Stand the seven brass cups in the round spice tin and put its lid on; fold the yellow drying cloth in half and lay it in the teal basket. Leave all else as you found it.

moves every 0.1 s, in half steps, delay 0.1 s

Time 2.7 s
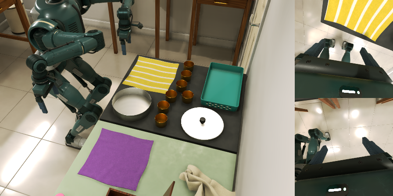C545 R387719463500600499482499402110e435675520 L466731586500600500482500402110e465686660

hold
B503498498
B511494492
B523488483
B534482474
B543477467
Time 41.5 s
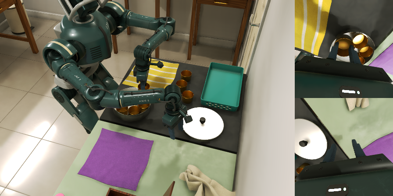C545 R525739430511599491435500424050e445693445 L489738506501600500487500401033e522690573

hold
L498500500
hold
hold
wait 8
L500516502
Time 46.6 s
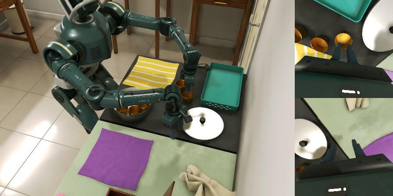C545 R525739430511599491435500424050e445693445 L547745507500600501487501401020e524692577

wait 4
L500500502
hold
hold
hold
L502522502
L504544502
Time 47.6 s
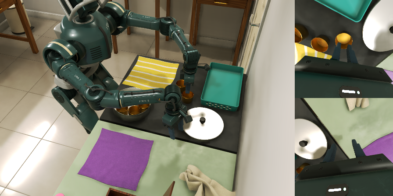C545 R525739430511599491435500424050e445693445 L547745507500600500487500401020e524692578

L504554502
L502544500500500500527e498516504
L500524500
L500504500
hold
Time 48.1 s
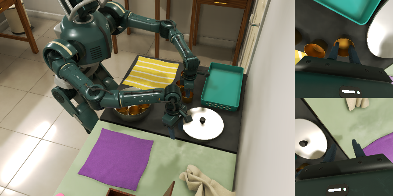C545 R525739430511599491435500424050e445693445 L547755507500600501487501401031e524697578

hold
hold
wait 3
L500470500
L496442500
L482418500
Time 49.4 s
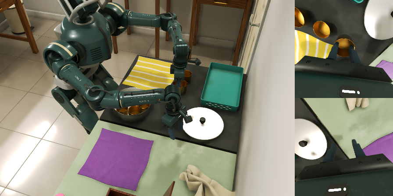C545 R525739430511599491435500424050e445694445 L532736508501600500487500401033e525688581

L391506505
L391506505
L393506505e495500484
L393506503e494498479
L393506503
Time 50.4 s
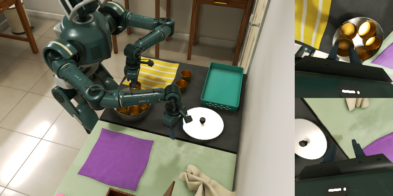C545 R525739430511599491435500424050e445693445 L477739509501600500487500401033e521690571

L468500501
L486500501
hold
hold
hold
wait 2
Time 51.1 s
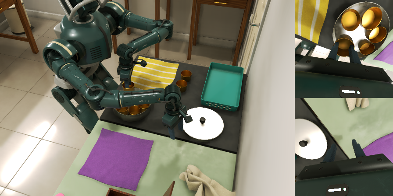C545 R525739430511599491435500424050e445693445 L471739510500600500487500401033e519690567

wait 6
L498516496
L498532496
L502542498
L506542505
L509542511e507516515
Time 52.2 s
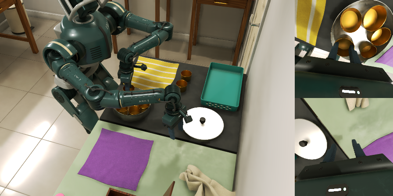C545 R525739430511599491435500424050e445693445 L471745509500600500487500401033e519693566

L511538513
L507532509
L504526504500500500490
L502516502500500500490
L500508500500500500490
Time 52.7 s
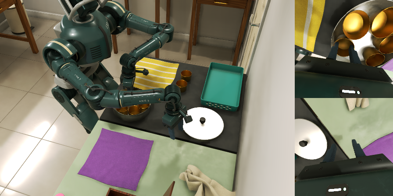C545 R525739430511599491435500424050e445692445 L473754511500600500487500401029e520697569

hold
L500500500
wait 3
L500500500500500500503
hold
hold
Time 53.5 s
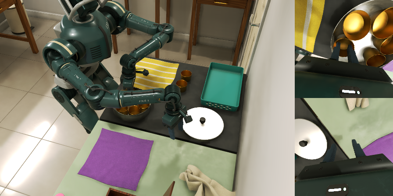C545 R525739430511599491435500424050e445692445 L473754511500600500487500401026e520698569

L500472500500500500496
L506444503500500500494
L533438509
L565452516
L590474522
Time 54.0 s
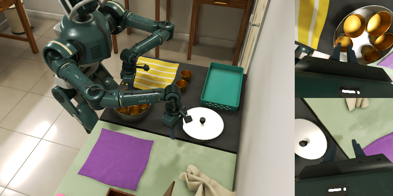C545 R525739430511599491435500424050e445692445 L476746512500600500487500401020e521693571

L600492525
L604504525
L604506525
L604504525
L602502525e509492553
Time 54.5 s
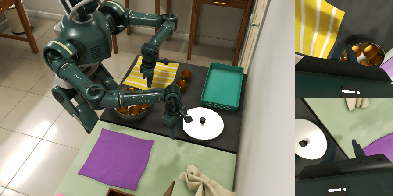C545 R525739430511599491435500424050e445692445 L501743519500600500487500401020e527692589

L604504525
L604504525
L604502525
L600504525
L582504521
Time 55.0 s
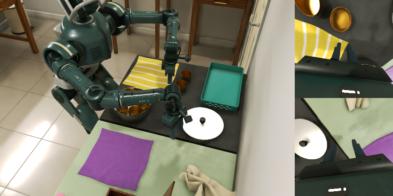C545 R525739430511599491435500424050e445693445 L528744526500600500487500401020e528692600

L559502515
L533500509
L514500503
hold
hold
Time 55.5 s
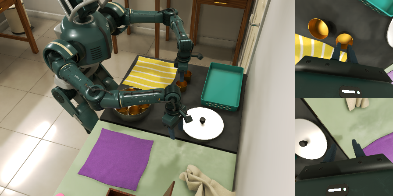C545 R525739430511599491435500424050e445693445 L541744529500600500487500401020e528692603

hold
L500500500
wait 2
L500522498
L500544498
L498554498e498520498
L500546498500500500526e498516502
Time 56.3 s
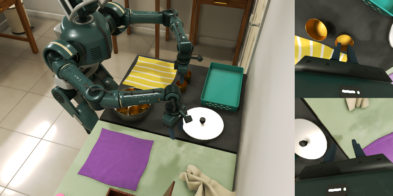C545 R525739430511599491435500424050e445693445 L541749529500600501487501401020e528694602

Le500504498
hold
hold
L500496502
hold
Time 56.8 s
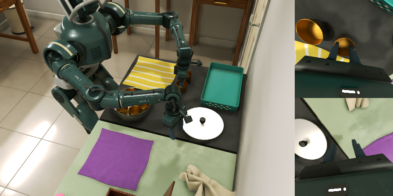C545 R525739430511599491435500424050e445693445 L541755529500600501487501401032e528696602

L500498500
hold
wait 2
L500468500
L496434498
L479412492
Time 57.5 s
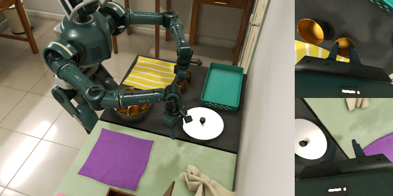C545 R525739430511599491435500424050e445693445 L541752529500600501487501401032e528695602

L453416484
L424446473
L401478465
L391500462
L387504462e494494451
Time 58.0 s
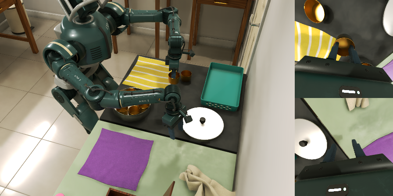C545 R525739430511599491435500424050e445693445 L527736524500600500487500401032e528688598

L389504462
L391504462
L393506463
L393504463
L389504462
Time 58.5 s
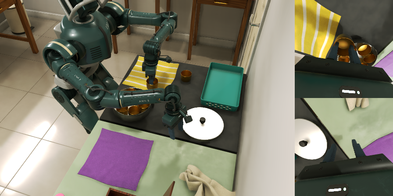C545 R525739430511599491435500424050e445693445 L498737513500600501487501401033e525688583

L389504462
L389504462
L395504465e455492422
L412504470
L434502476
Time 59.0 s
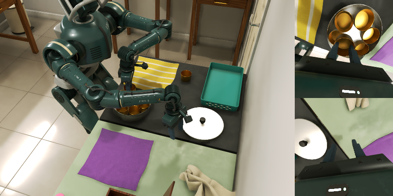C545 R525739430511599491435500424050e445693445 L470738503500600501487501401033e516688562

L461502487
hold
L498500500
L500500500
hold
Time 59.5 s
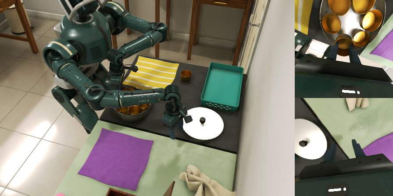C545 R525739430511599491435500424050e445693445 L461739500500600500487500401033e511687555

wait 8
L498516500
L498532500
L496542502
L496542502
L494542501
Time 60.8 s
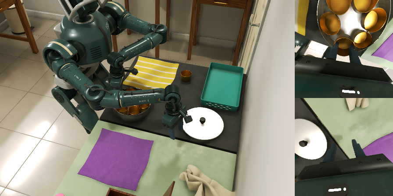C545 R525739430511599491435500424050e445693445 L460744500500600500487500401033e511690555

L494540501
L494534501
L498526500500500500490
L500516500500500500490
L500508500
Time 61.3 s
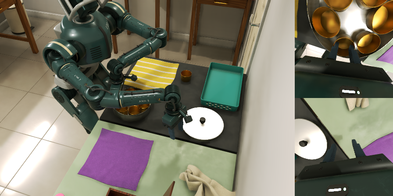C545 R525739430511599491435500424050e445693445 L459754500500600500487500401032e510695554

hold
hold
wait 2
L500500500500500500503
hold
hold
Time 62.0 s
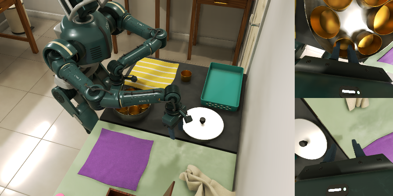C545 R525739430511599491435500424050e445693445 L459755500500600500487500401026e510696554

hold
L502468500500500500496
L510438505500500500494
L538436521
L571454538
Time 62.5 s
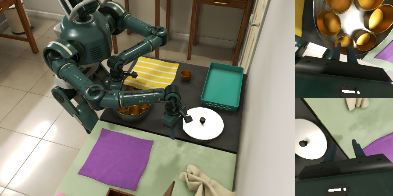C545 R525739430511599491435500424050e445693445 L460747501500600500487500401020e511693555

L594478550
L600494553e550494593
L602502553e542494592
L604502555
L604502555
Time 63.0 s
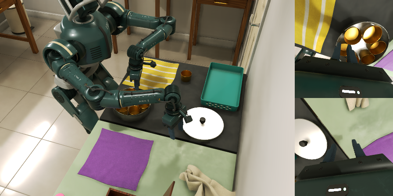C545 R525739430511599491435500424050e445693445 L485743514500600500487500401020e523690576

L604504555
L604502553
L604502553
L606502555
L604502555
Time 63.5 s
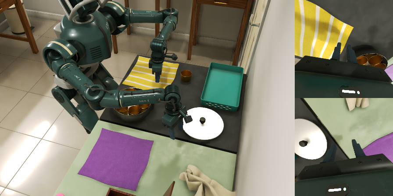C545 R525739430511599491435500424050e445693445 L512743529500600500487500401020e528691600

L604502555e498494566
L604502555
L604502553
L602502553
L586502546
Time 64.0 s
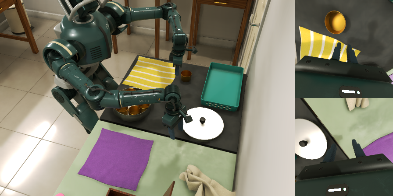C545 R525739430511599491435500424050e445693445 L539744544500600500487500401020e527691616

L561502533
L535502517
hold
L502500500
hold
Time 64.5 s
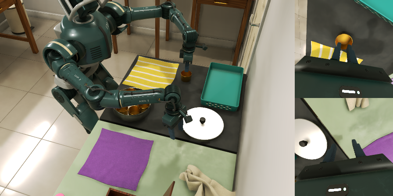C545 R525739430511599491435500424050e445693445 L550744550500600501487501401020e526691620

hold
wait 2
L500522500
L500544500
L500554502
L500544500498500500527e500508500
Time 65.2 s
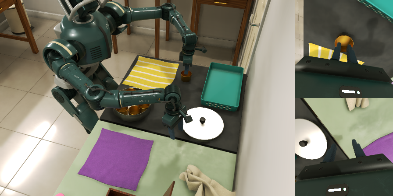C545 R525739430511599491435500424050e445693445 L550750550500600501487501401020e526693620

Le500504500
L500504500
L500496500
hold
hold
hold
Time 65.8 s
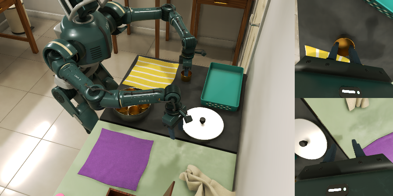C545 R525739430511599491435500424050e445693445 L550754550500600500487500401032e526695621

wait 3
L500470500
L496438498
L483414488
L464416477
L442444457e505468470
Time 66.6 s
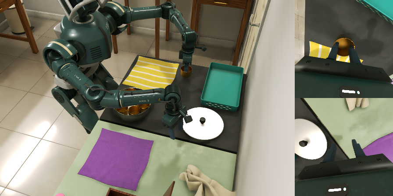C545 R525739430511599491435500424050e445693445 L548744549500600500487500401033e526691620

L421476443e508482457
L411496438502500500500e507492444
L409502436
L407508436
L409500434
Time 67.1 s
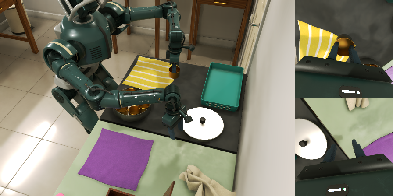C545 R525740430511599491435500424050e445694445 L529737535501600501487501401033e528687609

L407504436
L407504434
L411504436
L411504436
L409504436e477494416
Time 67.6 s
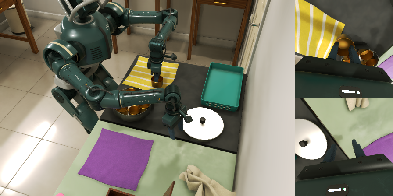C545 R525739430511599491435500424050e445693445 L505737518501600501487501401033e527687589

L407504434
L409504434
L413506438
L426502447
L445502461
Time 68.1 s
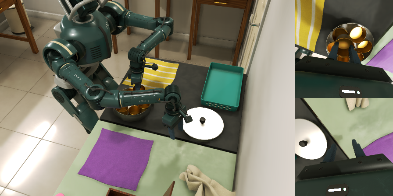C545 R525739430511599491435500424050e445693445 L482739501500600501487501401033e518687566

L470500479
L491500493
hold
L500500500
hold
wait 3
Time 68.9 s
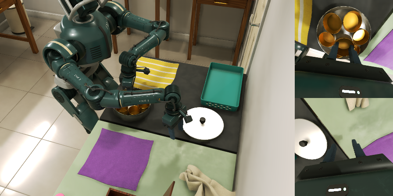C545 R525739430511599491435500424050e445693445 L475739495500600500487500401033e514687559

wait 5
L502520500
L502542502
L502556502
L502556500e500522500
L500548500
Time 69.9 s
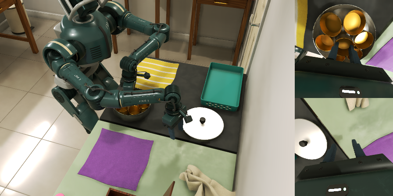C545 R525739430511599491435500424050e445693445 L475747496500600500487500401033e514691559

L500538500500500500490
L500522500500500500490
L500510500
L500504500
hold
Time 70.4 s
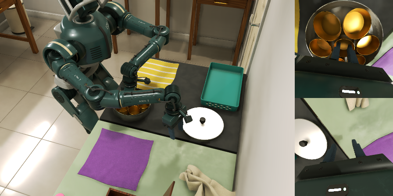C545 R525739430511599491435500424050e445693445 L475754495500600500487500401023e514694559

L500500500
hold
L500500500500500500503
hold
hold
L500470502500500500496
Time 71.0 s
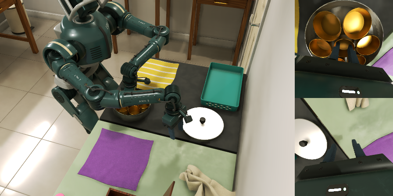C545 R525739430511599491435500424050e445693445 L475755495500600500487500401026e514695559

L503442506500498500500
L514438521500490500500
L526454542500480500504
L539476562500472500500
L544494572500466500503e538492574
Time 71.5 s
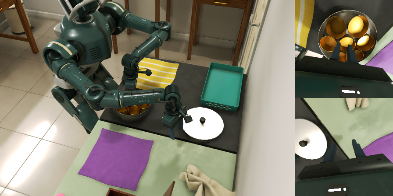C545 R525739430511599491435500424050e445693445 L478744500501600500494500400026e517689563

L547504578500462500500e537494584
L547506578502462500503
L547506578502464500500
L547506578502464500503
L548506576500464500500
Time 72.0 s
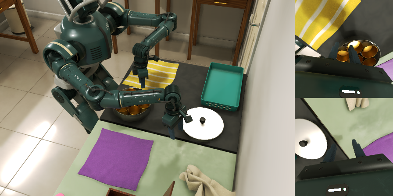C545 R525739430511599491435500424050e445693445 L490744520501600500526500404032e526689585

L549506579500464500504
L547504578500464500500
L548504576502464500503
L548506576502464500500
L549506579500464500503e483498599
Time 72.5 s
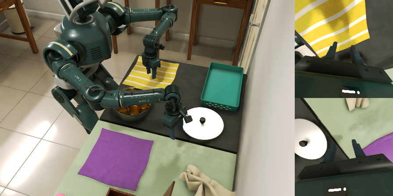C545 R525739430511599491435500424050e445693445 L502745540500600500556500417042e528690610

L547506578500464500500e478496596
L546504576500464500500
L539504564502470500500
L530502547502478500500
L516502525502488500500
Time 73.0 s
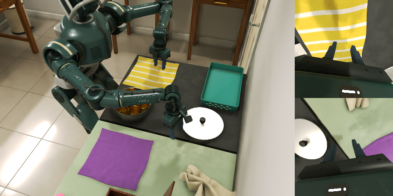C545 R525739430511599491435500424050e445693445 L513746560500600500579500439045e522690634

hold
L502500500
hold
B499500501
B499500511
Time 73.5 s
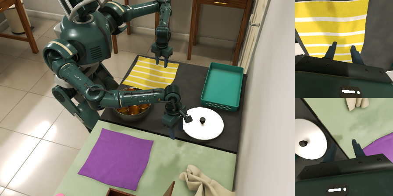C545 R525739430511599491435500424050e445693445 L516746563500600501582500443045e520691637

B500500527
B501500546
B500500558
B500500563
B500500558
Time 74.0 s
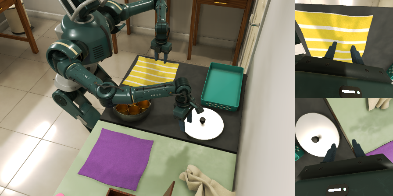C545 R539739444512599492444500417050e458693449 L515746575500600501588500453045e511691649

B500500548
B500500531
hold
hold
hold
